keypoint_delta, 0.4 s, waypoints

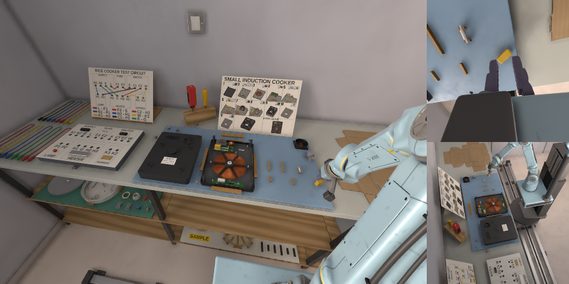R 422 534 387, 8 92 37, 97 1 -24, 23. Base. Camera 599, 0 67 74, 100 0 0

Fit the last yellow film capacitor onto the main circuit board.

R496495527519511472505511443
